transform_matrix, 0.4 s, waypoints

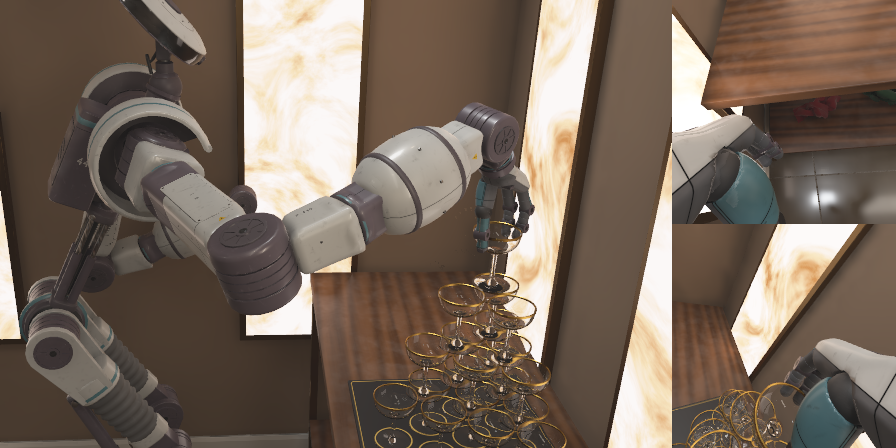R 654 -524 1187, 0 -1 -100, 89 46 0, 73, tips 21 10 153, 30 103 155, 6 103 154. L 365 210 747, -42 -26 -87, -89 -8 46, 119, tips 21 14 152, 30 -130 154, 6 -130 154. Base. Camera -86 -1654 1732, 32 87 -38, 94 -33 4
right matrix: -0.457 0.890 0.000 0.654 0.890 0.457 -0.008 -0.524 -0.007 -0.004 -1.000 1.187; gripper: 0.073; thumb: 0.021 0.010 0.153; index: 0.030 0.103 0.155; middle: 0.006 0.103 0.154
left matrix: 0.189 -0.886 -0.424 0.365 -0.962 -0.079 -0.263 0.210 0.199 0.457 -0.867 0.747; gripper: 0.119; thumb: 0.021 0.014 0.152; index: 0.030 -0.130 0.154; middle: 0.006 -0.130 0.154
base: 0.000 0.000 0.000

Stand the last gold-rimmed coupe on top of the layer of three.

right matrix: -0.457 0.890 0.000 0.654 0.890 0.457 0.000 -0.524 0.000 0.000 -1.000 1.167; gripper: 0.058; thumb: 0.022 0.021 0.153; index: 0.029 0.095 0.154; middle: 0.006 0.099 0.153
left matrix: 0.189 -0.886 -0.424 0.365 -0.962 -0.079 -0.263 0.209 0.199 0.457 -0.867 0.747
